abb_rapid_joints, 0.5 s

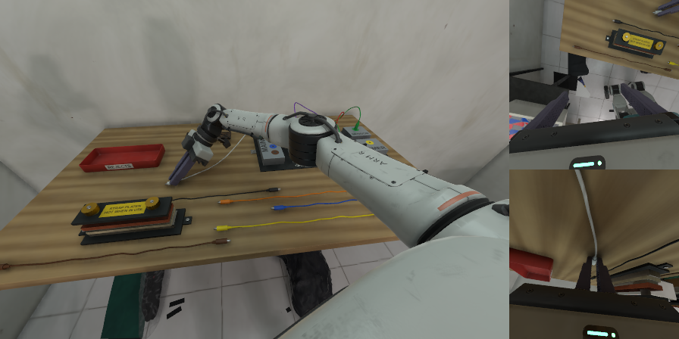R joints 83 11 -95 33 -43 67 100, 645 -9 17, 3 71 -71, -100 4 0, 12. L joints -19 136 36 92 134 -96 27, 410 326 287, 0 0 -100, 0 -100 0, 128. Torso joints 322. Base. Head -29 42. Camera 143 -40 439, 66 -36 -66, -48 -88 0
T_ROB_R: MoveAbsJ [82.9,11.2,-95.0,32.6,-43.5,66.7,100.5], vmax, fine, tool0;
T_ROB_R: g_MoveTo 11.6;
T_ROB_L: MoveAbsJ [-18.7,135.9,36.3,92.3,133.6,-95.9,27.1], vmax, fine, tool0;
T_ROB_L: g_MoveTo 128.0;
Set_torso [322.4];
Set_base [0.0,0.0,0.0];
Set_head [-28.5,41.6];

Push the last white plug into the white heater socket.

T_ROB_R: MoveAbsJ [87.5,15.7,-95.5,39.5,-44.5,67.5,104.2], vmax, fine, tool0;
T_ROB_R: g_MoveTo 0.0;
Set_base [0.1,0.0,0.0];
